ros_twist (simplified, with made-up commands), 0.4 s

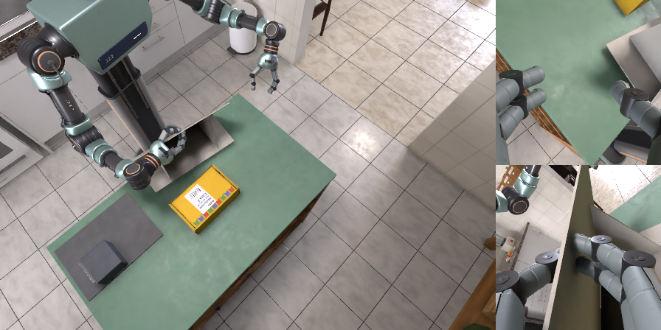R 442 -99 275, -13 95 -27, 72 -10 -69, 0, tips 0 -12 144, 12 1 145, -12 3 144. L 523 314 188, 23 -67 -71, -73 -60 33, 59, tips 0 39 146, 12 -38 146, -12 -38 147. Base. Camera 995 -388 1251, -26 32 -91, 80 61 -1

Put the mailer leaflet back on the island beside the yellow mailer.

right_twist: {linear: {x: 0.016, y: -0.003, z: -0.061}, angular: {x: -0.05, y: -0.36, z: 0.00}}
right_gripper: {position: 0.000}
right_thumb: {thumb_x: 0.000, thumb_y: 0.000, thumb_z: 0.000}
right_index: {index_x: 0.000, index_y: -0.003, index_z: -0.003}
right_middle: {middle_x: 0.000, middle_y: 0.005, middle_z: 0.006}
left_twist: {linear: {x: 0.000, y: 0.000, z: 0.000}, angular: {x: 0.00, y: 0.00, z: 0.00}}
left_gripper: {position: 0.059}
left_thumb: {thumb_x: 0.000, thumb_y: 0.000, thumb_z: 0.000}
left_index: {index_x: 0.000, index_y: 0.000, index_z: 0.000}
left_middle: {middle_x: 0.000, middle_y: 0.000, middle_z: 0.000}
cmd_vel: {linear: {x: 0.000, y: 0.000}, angular: {z: 0.000}}
